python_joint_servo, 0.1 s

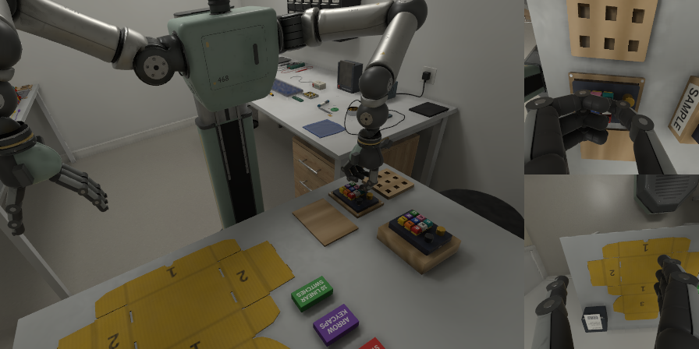R joints -8 126 -1 105 -70 32 23, 421 -525 261, 0 0 -100, 0 100 0, 126, tips 0 -75 145, 23 74 147, 0 74 147, -23 74 147. L joints 100 38 -117 108 -68 1 -21, 492 200 49, 0 0 -100, 100 1 0, 0, tips 0 -3 142, 23 -11 108, 0 -11 108, -23 -11 108. Torso joints 715. Base. Camera 998 -339 603, -76 33 -56, 46 88 -10
right.servo_j([-0.134, 2.196, -0.012, 1.830, -1.225, 0.551, 0.397])
right.gripper.move(0.126)
right.move_thumb(0.000, -0.075, 0.145)
right.move_index(0.023, 0.074, 0.147)
right.move_middle(0.000, 0.074, 0.147)
right.move_ring(-0.023, 0.074, 0.147)
left.servo_j([1.746, 0.671, -2.042, 1.882, -1.181, 0.024, -0.372])
left.gripper.move(0.000)
left.move_thumb(0.000, -0.003, 0.142)
left.move_index(0.023, -0.011, 0.108)
left.move_middle(0.000, -0.011, 0.108)
left.move_ring(-0.023, -0.011, 0.108)
torso.move(0.715)
base.move(0.000, 0.000, 0.000)

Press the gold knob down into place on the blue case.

right.servo_j([-0.133, 2.196, -0.013, 1.828, -1.225, 0.552, 0.395])
left.servo_j([1.754, 0.643, -2.031, 1.790, -1.192, 0.066, -0.428])
left.move_thumb(0.000, 0.004, 0.147)
left.move_index(0.023, -0.011, 0.109)
left.move_middle(0.000, -0.012, 0.108)
